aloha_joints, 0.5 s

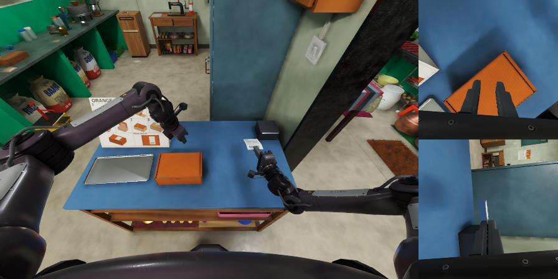R joints 58 53 -123 93 56 -26 -19, 575 -231 963, 96 18 -21, 20 4 98, 0. L joints 72 34 -74 80 -76 -16 87, 589 125 1024, 21 -18 -96, -68 -73 -1, 23. Torso joints 860. Base. Head 0 50. Camera 134 -3 1567, 64 0 -77, 0 -100 0
[1.257, 0.591, -1.288, 1.399, -1.335, -0.282, 1.521, 0.21, 1.004, 0.918, -2.146, 1.623, 0.986, -0.455, -0.328, 0.00, 0.860, 0.000, 0.000, 0.000, -0.002, 0.872]

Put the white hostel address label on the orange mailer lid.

[1.155, 0.761, -1.328, 1.388, -1.173, -0.224, 1.317, 0.21, 0.908, 0.662, -2.110, 1.654, 1.159, -0.656, -0.578, 0.00, 0.861, 0.000, 0.000, 0.000, -0.001, 0.872]
